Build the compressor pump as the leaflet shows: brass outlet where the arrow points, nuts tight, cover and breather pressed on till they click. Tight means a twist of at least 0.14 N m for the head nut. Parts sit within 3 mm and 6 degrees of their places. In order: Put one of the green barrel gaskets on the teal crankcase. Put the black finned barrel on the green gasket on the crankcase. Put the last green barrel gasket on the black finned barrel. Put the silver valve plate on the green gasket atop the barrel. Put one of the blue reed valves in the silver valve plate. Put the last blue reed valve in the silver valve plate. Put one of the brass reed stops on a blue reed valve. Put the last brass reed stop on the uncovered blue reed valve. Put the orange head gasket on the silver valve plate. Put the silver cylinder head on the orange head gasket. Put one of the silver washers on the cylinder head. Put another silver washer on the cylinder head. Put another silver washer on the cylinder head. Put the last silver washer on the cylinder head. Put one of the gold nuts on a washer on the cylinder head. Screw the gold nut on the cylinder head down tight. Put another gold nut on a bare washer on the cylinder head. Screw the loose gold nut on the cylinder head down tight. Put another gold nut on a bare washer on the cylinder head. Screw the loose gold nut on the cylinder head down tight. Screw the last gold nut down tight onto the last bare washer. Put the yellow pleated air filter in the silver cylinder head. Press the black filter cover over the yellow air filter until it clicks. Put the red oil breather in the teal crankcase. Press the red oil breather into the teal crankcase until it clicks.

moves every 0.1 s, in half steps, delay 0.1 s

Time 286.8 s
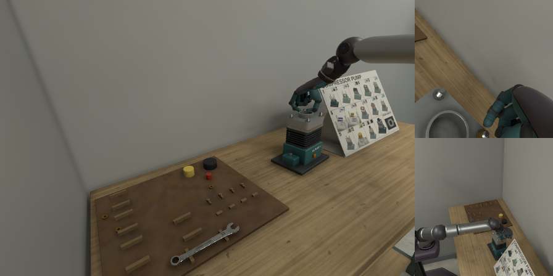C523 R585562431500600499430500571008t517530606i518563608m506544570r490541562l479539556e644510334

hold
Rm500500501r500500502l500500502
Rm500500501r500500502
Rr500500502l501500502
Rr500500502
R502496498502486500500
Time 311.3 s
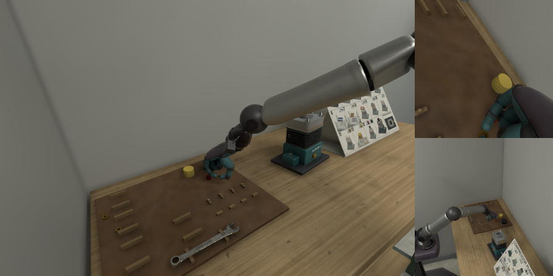C523 R503594386500600500413500550002t518534607i519557608m507545562r490543556l478542551e601506341

R614442532
R614442532500502500500
R612442533
R612440533
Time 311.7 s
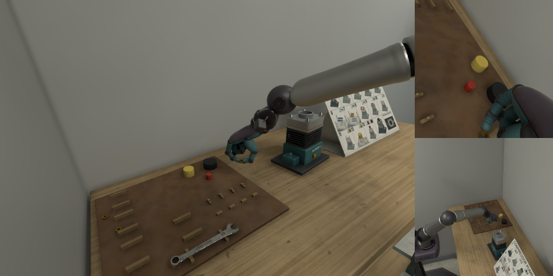C523 R522585391500600500414500550002t518534607i519557608m507545562r490543556l478542551e618503337

R612440533e590504474
R614440532
R614442532498502500500
R614442532
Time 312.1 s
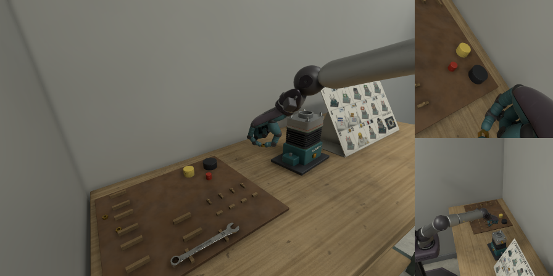C523 R541575397500600501414500551002t518534607i519557608m507545562r490543556l478542551e633502332

R611442531
R611442531
R611440531500500500500e556514475
R607442532
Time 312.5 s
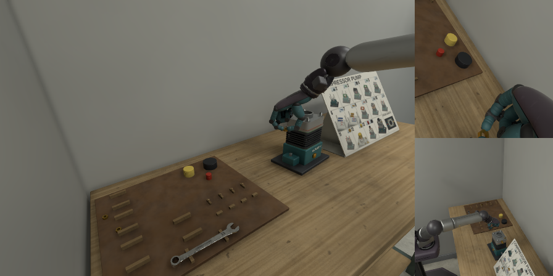C523 R560565402500600500414500552002t518534607i519557608m507545562r490543556l478542551e645503326

R598448527
R567466518
R534482507
hold
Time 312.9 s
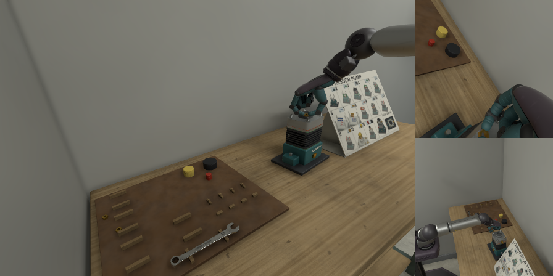C523 R577556407500600500414499552002t518534607i519557608m507545562r490543556l478542551e652505323

R502498498
hold
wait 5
R497508497
R495516497
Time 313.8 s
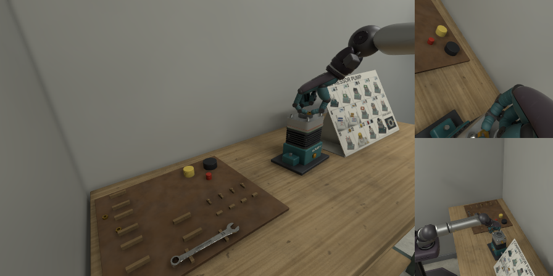C523 R578556408500600500414500552002t518534607i519557608m507545562r490543556l478542551e652505323

R495520497
R497518497
R500514498
R502512498
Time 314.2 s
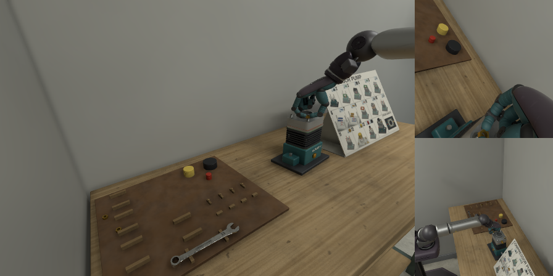C523 R577559407500600500414500552002t518534607i519557608m507545562r490543556l478542551e652505323

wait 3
Rt500504498i501495497
Rt500502499i500498499
Rt500499500i500501500
Rt500496501i500503500
Rt500495502i500504500
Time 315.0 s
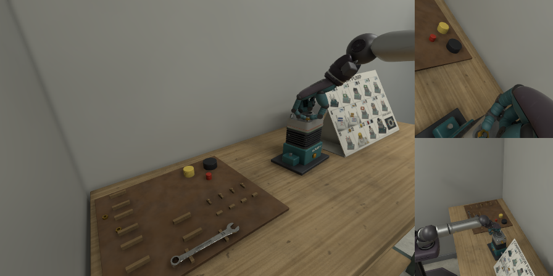C523 R577560407500600500414500552003t518533607i518558608m507545562r490543556l478542551e653506323

Rt500497500
Rt500500499i499503500m500499504r500499504l500499503
Rt500502499m500499506
R501498496m500500506r500498507l501498506
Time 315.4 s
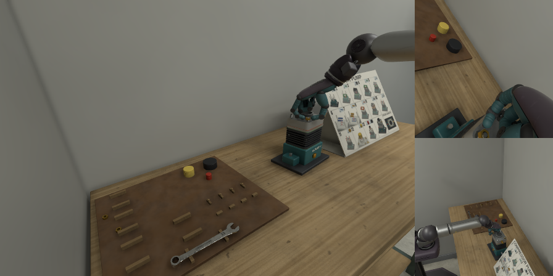C523 R577561407500600500414500552009t518530607i518562608m507544565r490542558l478541552e653506323

R506502482m500500506
R512504471m500500506r500501503l500500503
R512504481r500500502l500500502
R513502503l500500502
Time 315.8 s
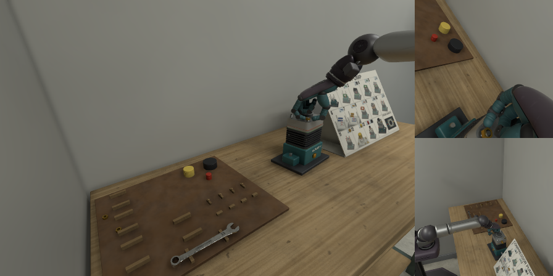C523 R578561405500600500414500552008t518531607i517564608m507544573r490542564l479540557e655505320

R517500521i500499499
R518500527r500499501
R501500531500502500500
R478498529i501496498
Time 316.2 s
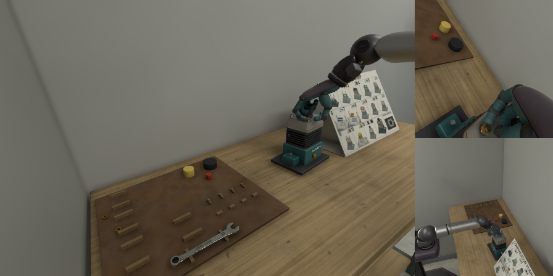C523 R580561407500600500414500551009t518531607i517566609m507544574r490540565l479540559e654506322

R465498510i501496499e480506523
R471498490i500499500
R480498474
R481498467t502502499i500501500
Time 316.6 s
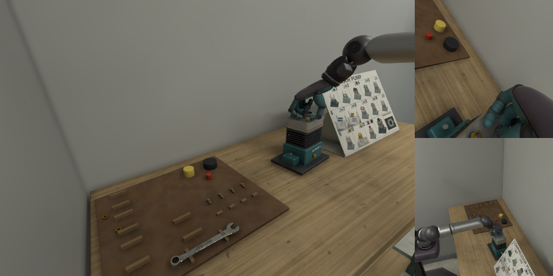C523 R577561410500600500415500552009t516529607i518562607m507544574r490540566l479540559e652507326

R498498464
R519498465t503503498
R531498485t501503498
R528500506t500501500
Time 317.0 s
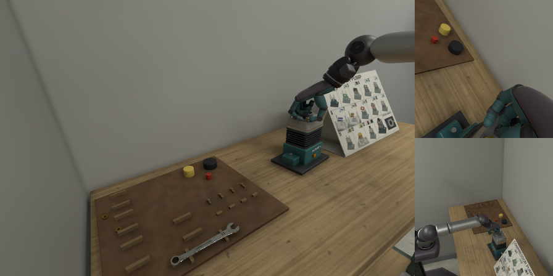C523 R576561405500600500415500552008t518531606i518563607m507544574r490540566l479540559e653505322

R521498522t499500500
R518500527
R501498531i499498500
R477500528t500499500
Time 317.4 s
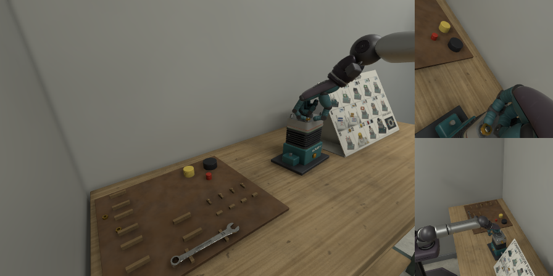C523 R579561407500600500414500552008t518532606i518566608m507544574r490540566l479540559e654506322

R465498510
R473500488
R480498474
R481498467t502501500
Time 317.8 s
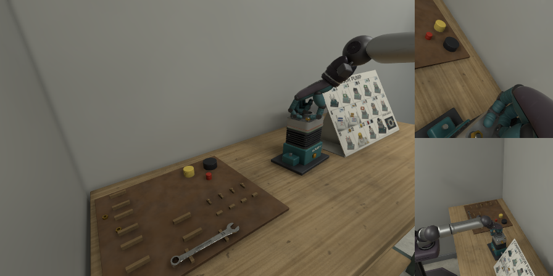C523 R577561410500600500415500552008t515530606i518563608m507544574r490540566l479540559e652506325

R496498464
R519498467t503503499e527494472
R531498485
R530498506t500501500
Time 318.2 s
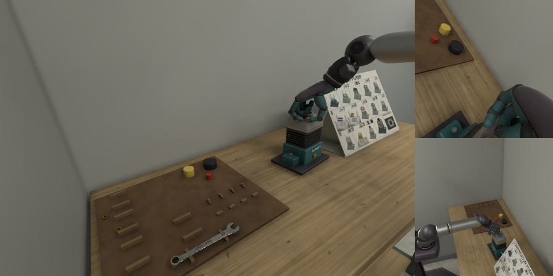C523 R576561405500600500415500552008t518530607i518563608m507544574r490540566l479540559e653505322

R521500520
R518500527t499499500
R501500533
R478498529i501497499
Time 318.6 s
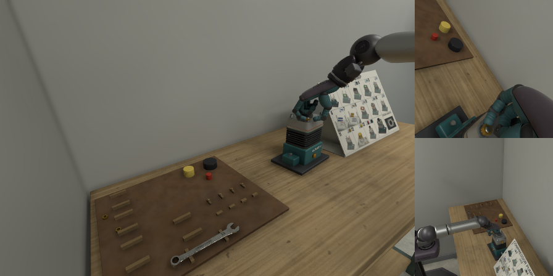C523 R579561407500600500414500552008t518531607i517565609m507544574r490540566l479540559e655506322

R467498509
R473498488
R480498474
R481498467t502502499i499500500
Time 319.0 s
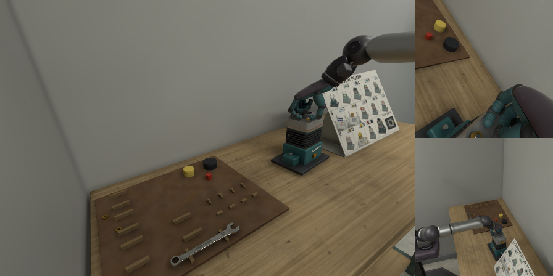C523 R577561410500600500415500552009t516529607i518563608m507544574r490540566l479540559e652507325

R499498466t504502499
R519498467
R531498485t502503499
R528498504t500501500
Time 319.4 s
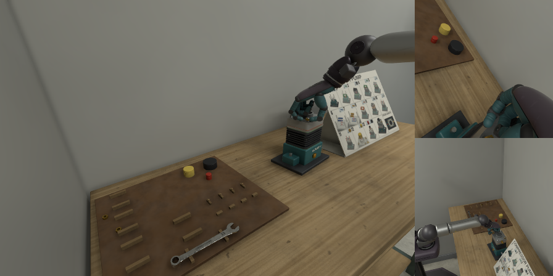C523 R576561405500600500415500552007t518531606i518563608m507544574r490540566l479540559e653505322

R521500520t499500500
R521500528t499499500
R503500532i500498499e492518526
R478500529e479516533
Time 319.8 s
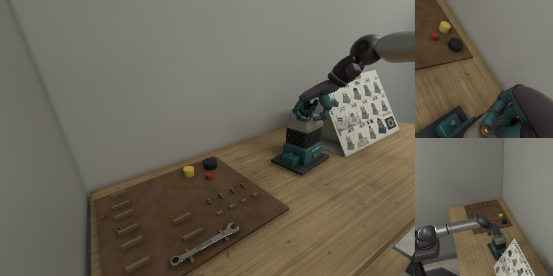C523 R579561407500600500414500552008t518531606i517565609m507544574r490540566l479540559e654506322

R465498510i501497499e480506523
R471500490i500499500
R480498474
R481498467i500501500
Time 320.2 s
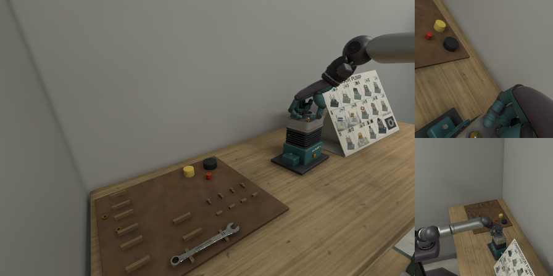C523 R577561410500600500415500552008t516530607i518562608m507544574r490540566l479540559e652507326

R498498462
R519498465t504502499
R531498485t502502499
R528498506t500501500
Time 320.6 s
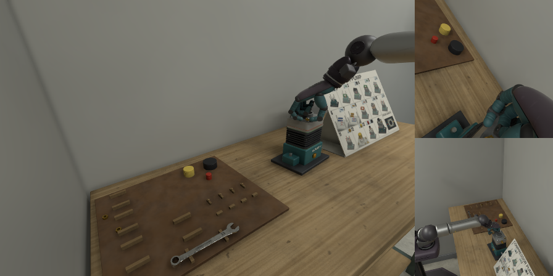C523 R576561405500600500415500552008t518530607i518563608m507544574r490540566l479540559e653505322

R521498520t499500500
R520500526
R503500532i500497499
R476500530i500496499
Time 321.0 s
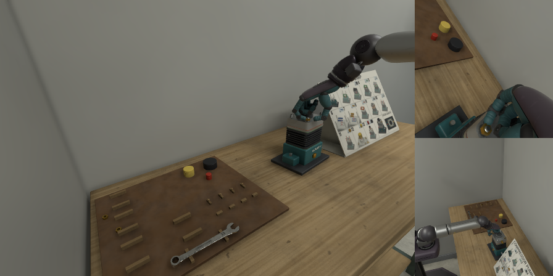C523 R580561407500600500414500552009t518531606i518566609m507544574r490540566l479540559e655506322

R465498510i500496499
R471500488i500499500
R480498474i500501500
R481498467
